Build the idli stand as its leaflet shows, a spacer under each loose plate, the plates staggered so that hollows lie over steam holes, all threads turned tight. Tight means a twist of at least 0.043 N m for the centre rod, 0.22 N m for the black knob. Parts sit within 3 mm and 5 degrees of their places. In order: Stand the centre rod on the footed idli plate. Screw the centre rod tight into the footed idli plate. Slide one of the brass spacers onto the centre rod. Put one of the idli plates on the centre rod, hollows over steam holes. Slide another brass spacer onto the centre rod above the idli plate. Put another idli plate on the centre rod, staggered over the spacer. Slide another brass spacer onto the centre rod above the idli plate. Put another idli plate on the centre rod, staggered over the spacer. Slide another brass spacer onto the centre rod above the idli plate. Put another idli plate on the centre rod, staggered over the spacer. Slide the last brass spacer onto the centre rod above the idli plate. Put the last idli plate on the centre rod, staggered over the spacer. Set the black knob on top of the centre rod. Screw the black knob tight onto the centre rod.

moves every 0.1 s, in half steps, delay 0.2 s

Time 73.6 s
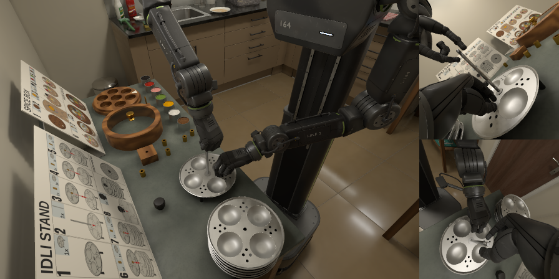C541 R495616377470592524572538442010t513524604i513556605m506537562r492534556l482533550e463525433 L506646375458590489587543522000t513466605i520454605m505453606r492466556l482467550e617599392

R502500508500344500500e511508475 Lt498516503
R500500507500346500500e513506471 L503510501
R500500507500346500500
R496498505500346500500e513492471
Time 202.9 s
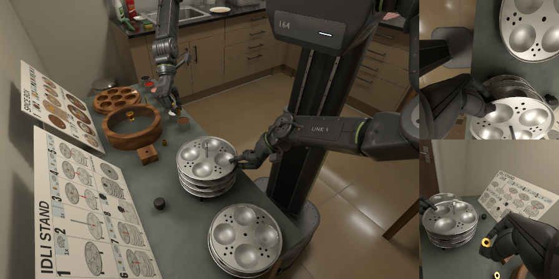C541 R470612415537591482456500410007t513524605i513549605m505538553r491536547l482535543e473529504 L515631372405529514469406488000t510467604i517458605m505455603r492468549l482465543e585554317

R535454449 Lt500501500i500499500m500499500
R544456434 L502496499t500501500i500498500m500497500
R551466422 L503494498t500501499i500497499m500496500
R556474418 L505494497t501502500i500497500m500496501
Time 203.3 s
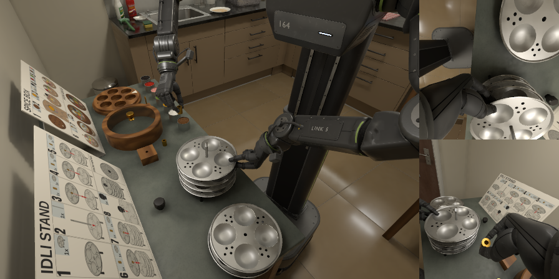C541 R473607410537591482456500410007t513524605i513549605m505538553r491536547l482535543e472528503 L515631372405530514469406488001t510469605i517456605m505455603r492468549l482465543e585554317

R556482415500502500500 L514494496t502509500i500489500m500489501r500499503l500500501
R558486414 L525494495t502510500i501487500m500484501r500500503l500502504
R558492414 L540496490i502490500m500484501r500499504l500501503
R559498416e471532410 L555496483499500498500t501504500m500488501r500499503l501502503
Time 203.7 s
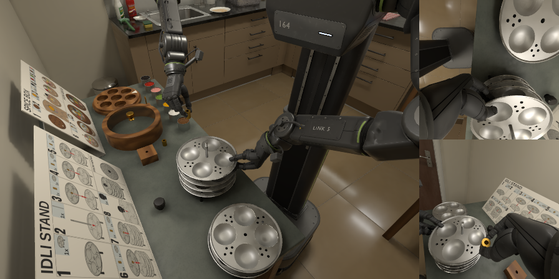C541 R481603397537591483456501410007t513524605i513549605m505538553r491536547l482535543e468531495 L516630372405529514469406488014t511474604i517449605m505447604r492468551l482465544e586553316

R557508417 L563494465497500488500m500494501l501501503
R554516423 L564492443493500476500m500504500r500499502e536452474
R543522439 L561496412487500459500m500508500e528430469
R529526459 L559504385484500446500l500500501e523424472
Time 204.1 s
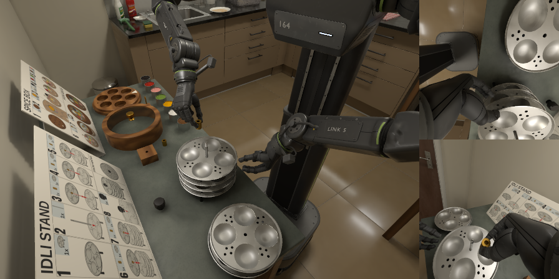C541 R490603384537591483455501410007t513524605i513549605m505538553r491536547l482535543e463536481 L524630368406533514466407489030t512480604i519442605m505433605r492467554l482467548e592552314

R517520478 L554512365481500437500m500504500l500500501e517432478
L549518356481498434500e515454486
L542526360484498438500e510480494
L538532372487498443500e493494500
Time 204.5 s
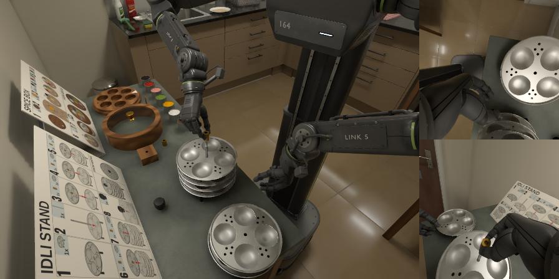C541 R494607377537591482455501411007t513524605i513549605m505538553r491536547l482535543e462541472 L534632350419558509441419497026t512480604i519442605m505441605r492467555l482467549e597541310

L529534394488500453500e483502503
L522534417491500466500e475506505
L516538441494500478500
L511540461
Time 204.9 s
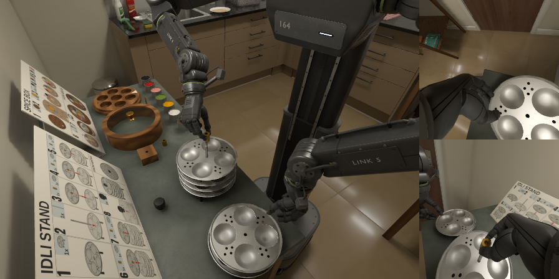C541 R495607377536591482455500411007t513524605i513549605m505538553r491536547l482535543e462542471 L540638330440580504420440502026t512480604i519442605m505441605r492467555l482467550e598539309

L507530477
Rt502514496i502488496 L505516490
hold
hold
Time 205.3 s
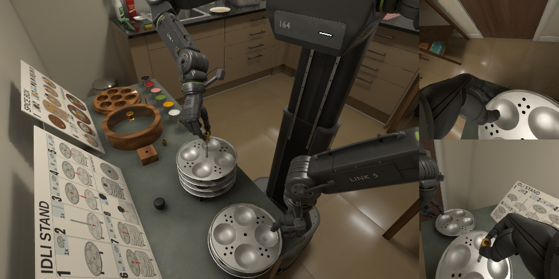C541 R495607377536591482455500411007t513524605i513549605m505538553r491536547l482535543e462542471 L542644323446584503416446502026t512480604i519442605m505441605r492467555l482467550e595541310

hold
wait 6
R499500503
L499498503
hold
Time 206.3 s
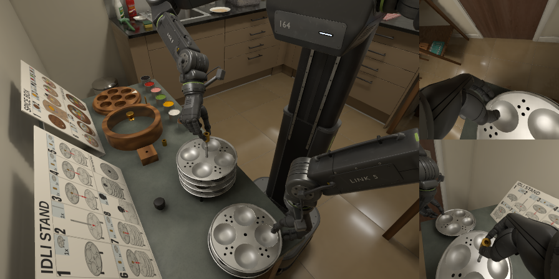C541 R495607377536591482455500411006t513525605i513550606m505538553r491536547l482535543e462542471 L542644323446584502416446503026t512480604i519442605m505441605r492467555l482467550e595541310

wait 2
L503500501
hold
L503502501
R502502503 L502512503500502500500
R502504503 L501524506498506501500
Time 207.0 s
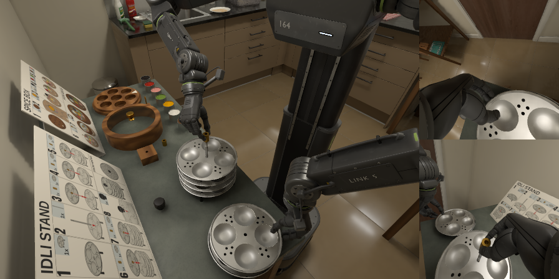C541 R494608377536591482455500411006t513525605i513550606m505538553r491536547l482535543e462542472 L542644323446584502416446503026t512480604i519442605m505441605r492467555l482467550e595541310

R502506503 L501532506
R501508502 L503532505
R503508501 L504528502
R503508501 L505522501
